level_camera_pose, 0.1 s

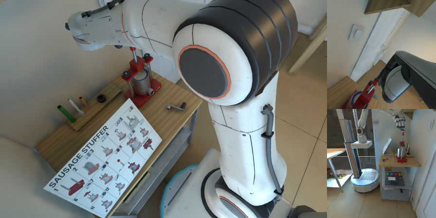R -161 479 627, 6 94 33, 43 -32 84, 0, tips 30 62 114, 25 67 176, 9 62 105, -14 57 94, -31 55 85. Base. Camera 1614, -4 86 52, 100 5 0
R460620407506594533543468584000t500500500i500500500m500500500r500500500l500500500 B500500500

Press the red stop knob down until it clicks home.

Ri499503501
